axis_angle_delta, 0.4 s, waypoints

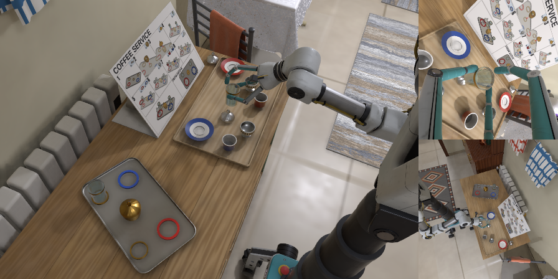R 477 -379 177, 71 -10 -69, 23 -90 36, 44, tips 0 -32 199, 18 10 197, -27 17 199. Base. Camera 263 473 1049, 18 -57 -80, -93 -37 5

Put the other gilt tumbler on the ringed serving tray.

position: 3.7 17.1 -0.4; rotation: 0.01 0.01 1.00 17.9; gripper: 2.8; thumb: 0.0 0.7 -0.1; index: 0.0 0.1 0.0; middle: 0.7 -0.9 -0.2
base: 0.0 0.0 0.0
